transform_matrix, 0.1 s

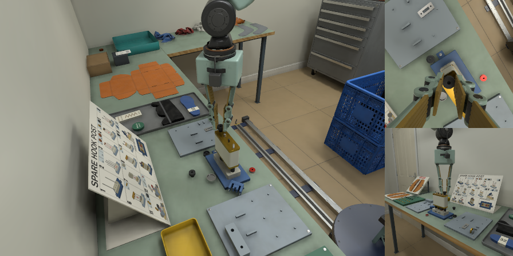R 722 -387 174, 0 0 -100, -76 65 0, 22. Base. Camera 998 182 647, -23 -76 -61, -93 35 -8
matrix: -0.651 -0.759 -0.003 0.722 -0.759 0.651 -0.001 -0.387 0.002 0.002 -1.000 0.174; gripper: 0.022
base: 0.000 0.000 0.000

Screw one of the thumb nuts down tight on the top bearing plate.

matrix: -0.876 -0.482 -0.003 0.722 -0.482 0.876 0.000 -0.387 0.002 0.002 -1.000 0.174; gripper: 0.000
